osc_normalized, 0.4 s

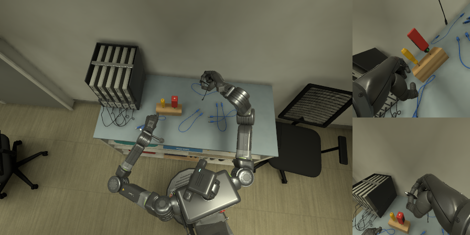R 546 -156 533, 43 59 -69, 89 -40 22, 0, tips 18 36 106, 19 55 108, 7 45 63, -10 42 56, -22 42 51. L 581 108 132, 38 -19 -91, -71 57 -42, 18, tips 17 -24 107, 17 -70 108, 7 -44 74, -10 -40 66, -22 -40 59. Base. Camera 120 141 1354, 33 -13 -93, -35 -94 1

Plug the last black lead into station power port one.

[-0.004, 0.001, 0.000, 0.000, 0.000, 0.000, 1.00, 0.000, 0.000, 0.000, 0.000, 0.000, 0.000, 0.000, 0.000, 0.000, 0.000, 0.000, 0.000, 0.000, 0.000, 0.000, -0.001, 0.002, 0.000, 0.000, 0.000, 0.000, 0.62, 0.000, 0.000, 0.000, 0.000, 0.000, 0.000, 0.000, 0.000, 0.000, 0.000, 0.000, 0.000, 0.000, 0.000, 0.000, 0.000, 0.000, 0.000]
